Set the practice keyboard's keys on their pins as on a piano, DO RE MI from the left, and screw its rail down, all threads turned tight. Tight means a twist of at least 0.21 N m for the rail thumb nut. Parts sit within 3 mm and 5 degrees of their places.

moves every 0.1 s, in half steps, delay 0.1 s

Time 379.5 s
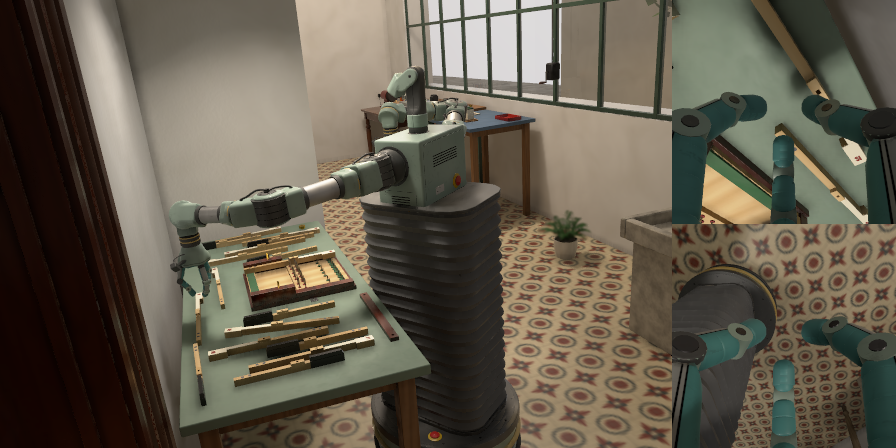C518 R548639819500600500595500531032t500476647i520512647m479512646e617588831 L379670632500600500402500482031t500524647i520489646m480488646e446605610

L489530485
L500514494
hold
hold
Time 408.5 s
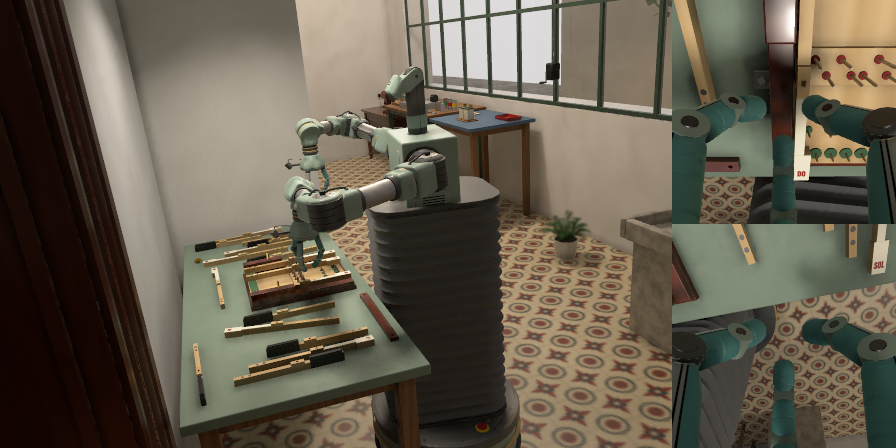C518 R467640773500600500546500589032t500476647i520512647m479512646e508588830 L460666655495600499426497567031t500524646i520488646m480488647e486605590

L487494457501396498500
L485496456501398498500
L485498456501398498500
L483500455501398498500
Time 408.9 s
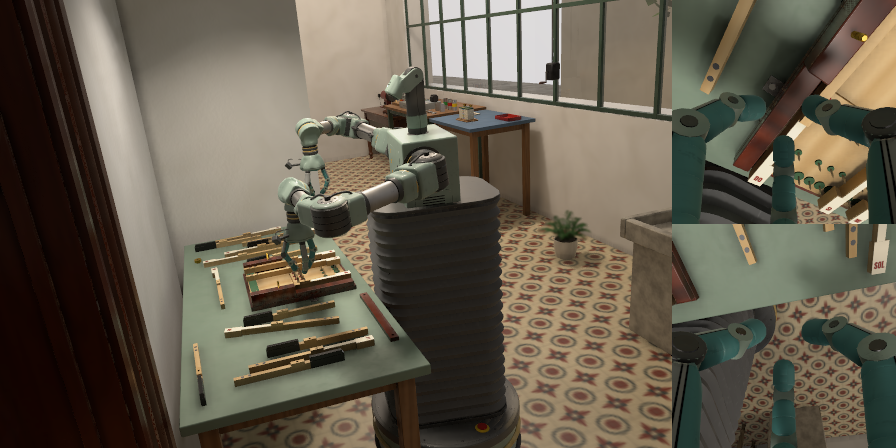C518 R467640773500600500546500589032t500476647i520512647m479512646e508588830 L457665648498600497401498515032t500524646i521488646m479488647e488608586

L483500455500396500500
L485502456502396501500e517532486
L485504456502396501500
L485506456502396501500
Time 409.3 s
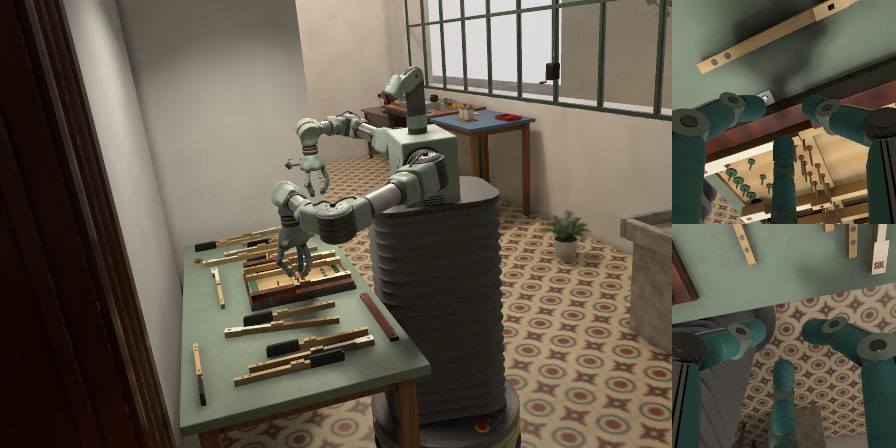C518 R467640773500600500546500589032t500476647i520512647m479512646e508588830 L454665641500600497409499458032t500524646i521488646m479488647e491612583

L485510456502398501500
L485512459502398501500
L487516460502398501500
L487520463502396501500
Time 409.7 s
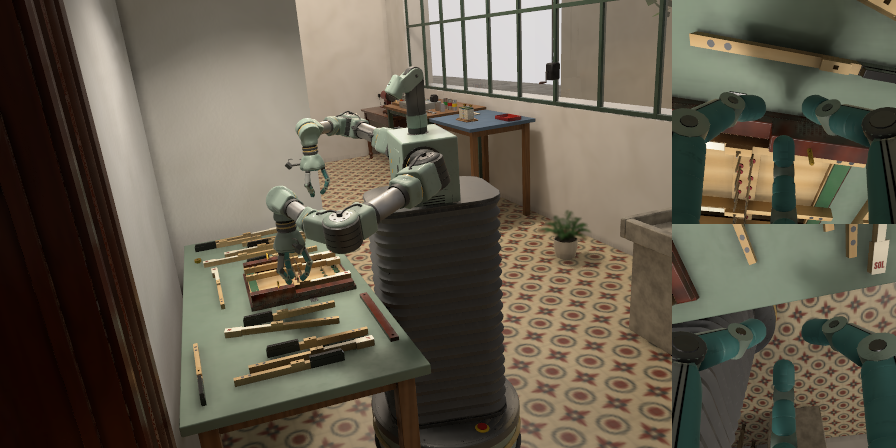C518 R467640773500600500546500589032t500476647i520512647m479512646e508588830 L452667634501600498448499415032t500524646i521488646m479488647e495617580

L489526467502398501500
L491532471502406501500e515532494
L495536478500426503500
L497536485500448503500
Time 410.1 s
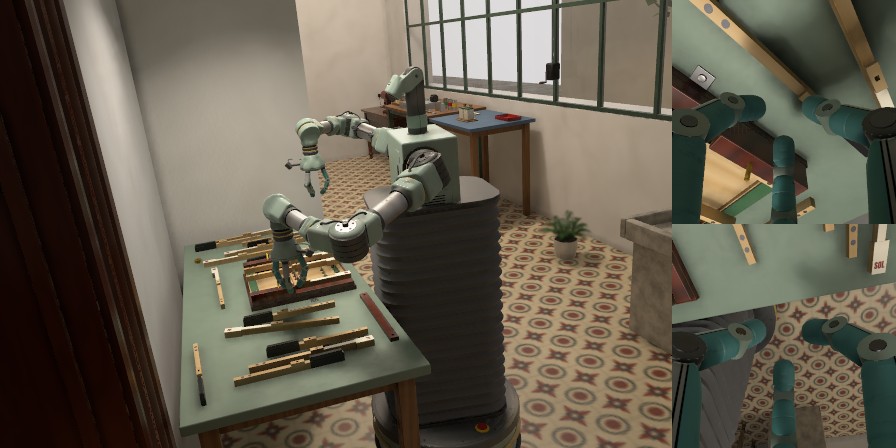C518 R467640773500600500546500589032t500476647i520512647m479512646e508588830 L449671629501600500502500400032t500524646i521488646m479488647e498623579

L501526493
L500514497500488500500
hold
hold
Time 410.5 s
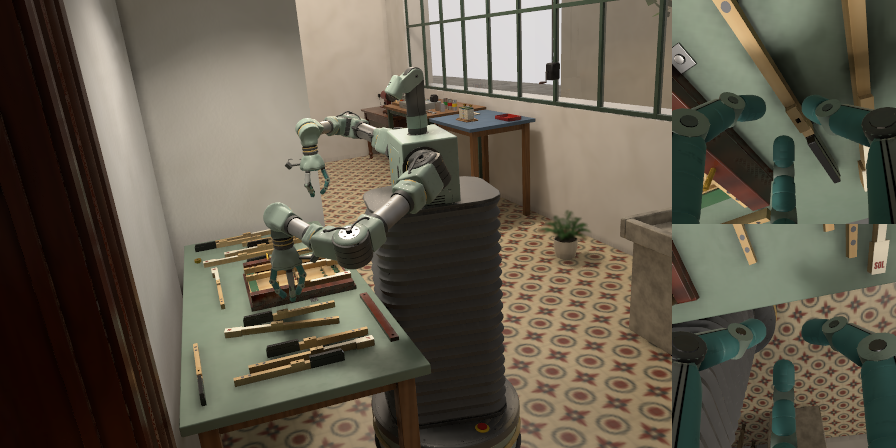C518 R467640772500600500546500589032t500476647i520512647m479512646e508588830 L449676627500600500525500403032t500524646i521488646m479488647e500626579

hold
L503512503
L502530507
L504554508e501522508
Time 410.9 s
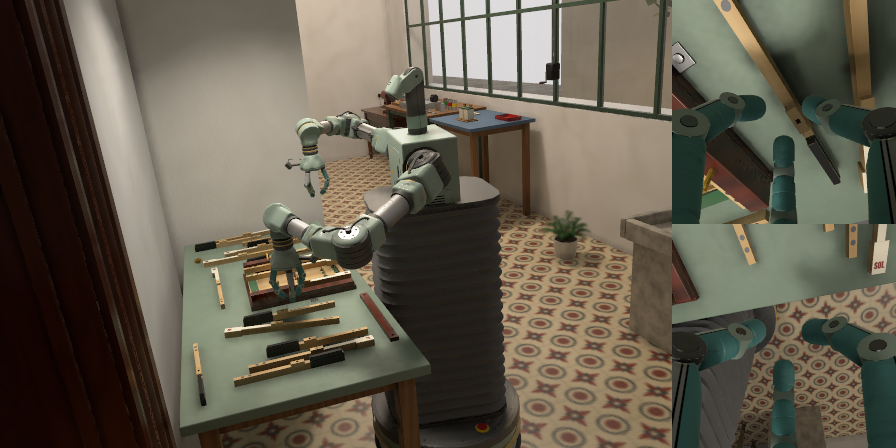C518 R467640773500600500546500589032t500476647i520512647m479512646e508588830 L449678627500600500525500403032t500524646i521488646m479488647e500627579

L502568507e502526510
L502564504
L503548503
L503526500
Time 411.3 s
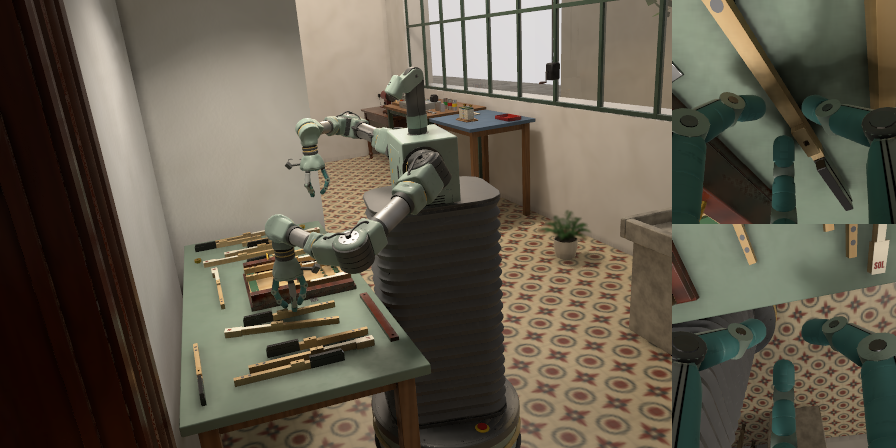C518 R467640773500600500546500589032t500476647i520512647m479512646e508588830 L449687628500600500525500403032t500524646i521488646m479488647e500630580

hold
L503502500
Lt500496500i497502500m503502500
Lt500488500i490506500m510506500
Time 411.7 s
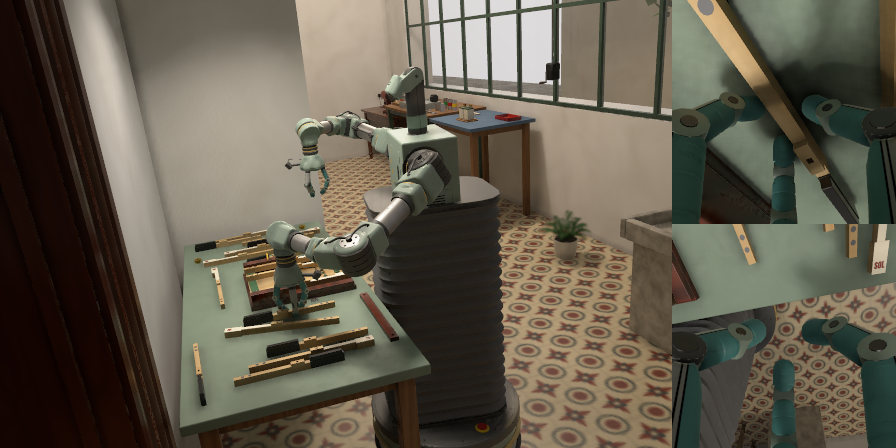C518 R467640773500600500546500589032t500476647i520512647m479512646e508588830 L449690628500600500525500403032t500524646i521488646m479488647e501632580

Lt500494498i492505497m509505497
Lt500498500i498501500m502501500
Lt500497499i498502499m502502499
Lt500485494i486509492m515509492
